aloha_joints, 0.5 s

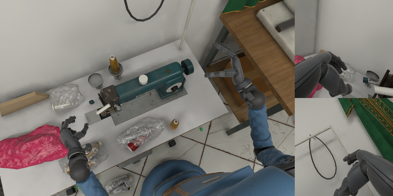R joints 12 21 9 136 31 -40 66, 530 -252 1113, 69 72 -11, 69 -59 43, 96, tips 17 -13 122, 29 106 124, 6 107 125, -18 107 121. L joints 12 13 14 122 21 -62 51, 571 325 931, 61 -51 -60, -72 -67 -17, 42, tips 17 -17 124, 26 -76 125, 6 -76 125, -13 -40 67. Torso joints 318. Camera 260 156 1826, 31 -15 -94, -42 -91 1
[0.214, 0.220, 0.246, 2.125, 0.369, -1.081, 0.897, 0.44, 0.017, -0.017, 0.124, 0.026, -0.076, 0.125, 0.006, -0.076, 0.125, -0.013, -0.040, 0.067, 0.203, 0.364, 0.162, 2.371, 0.535, -0.698, 1.155, 1.00, 0.017, -0.013, 0.122, 0.029, 0.106, 0.124, 0.006, 0.107, 0.125, -0.018, 0.107, 0.121, 0.318]

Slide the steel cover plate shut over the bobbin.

[0.245, 0.224, 0.136, 1.991, 0.171, -1.016, 0.927, 0.25, 0.017, -0.026, 0.123, 0.025, -0.065, 0.125, 0.006, -0.065, 0.125, -0.013, -0.039, 0.068, 0.205, 0.364, 0.163, 2.372, 0.536, -0.700, 1.156, 1.00, 0.017, -0.013, 0.122, 0.029, 0.106, 0.124, 0.006, 0.107, 0.125, -0.018, 0.107, 0.121, 0.317]
